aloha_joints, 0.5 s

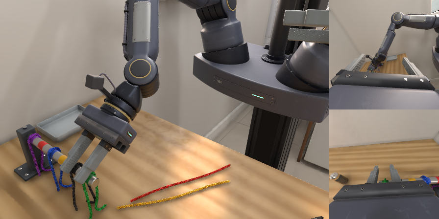R joints -8 68 15 75 49 -33 110, 733 -3 950, 84 9 -53, 11 -99 0, 32. L joints 33 12 1 113 63 87 21, 404 202 1186, 29 -95 -7, -87 -23 -44, 110. Torso joints 570. Camera 882 381 1313, -60 -61 -52, -71 70 0
[0.571, 0.212, 0.018, 1.975, 1.107, 1.516, 0.358, 1.00, -0.148, 1.179, 0.254, 1.306, 0.861, -0.569, 1.928, 0.29, 0.570]

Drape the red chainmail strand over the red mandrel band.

[0.570, 0.212, 0.018, 1.974, 1.107, 1.516, 0.359, 1.00, -0.244, 1.087, 0.286, 1.543, 0.979, -0.848, 2.055, 0.29, 0.569]
